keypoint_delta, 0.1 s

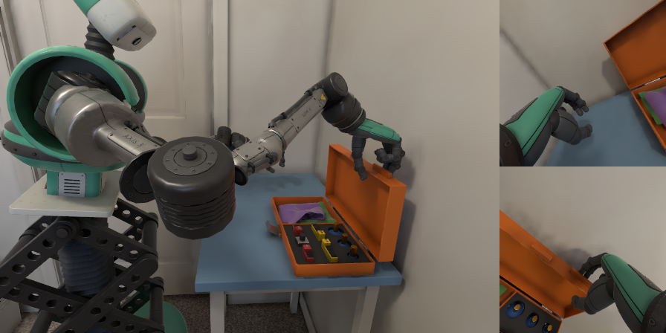R 285 193 579, 22 97 3, 96 -22 17, 43, tips 15 18 124, 23 76 125, 6 76 125, -10 40 66, -21 39 60. L 106 311 956, 53 84 9, -80 53 -29, 25, tips 15 -27 124, 24 -66 126, 7 -67 125, -10 -40 66, -21 -39 60. Base. Camera 1175, 1 31 95, 100 -3 0

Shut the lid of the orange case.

R499498499489498499481507499t500500500i500499500m499498500r500500500l500500499 L500500500497502498504498501t500501500i500499500m500500500r500500500l500500500 B500500500
